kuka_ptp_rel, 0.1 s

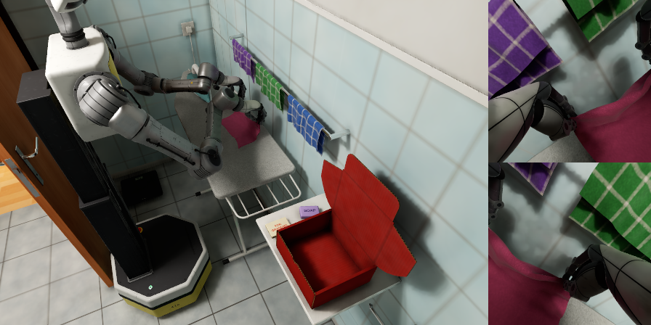R joints 36 14 -58 92 -9 -78 70, 658 11 110, 21 -1 -98, 98 -1 21, 0, tips 19 51 131, 25 63 135, 6 63 133, -11 60 131. L joints 19 31 -35 106 2 -65 49, 659 227 114, 22 0 -98, -98 0 -22, 0, tips 18 -47 132, 25 -62 135, 6 -60 134, -11 -56 131. Torso joints 897. Base. Camera 183 -1079 999, 24 67 -70, 92 -39 -6

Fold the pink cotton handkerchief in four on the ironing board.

R: PTP_REL {A1 0.10, A2 -0.04, A3 0.02, A4 -0.40, A5 0.05, A6 0.31, A7 0.03}
L: PTP_REL {A1 0.31, A2 0.36, A3 -0.55, A4 -0.44, A5 0.07, A6 0.42, A7 0.62}
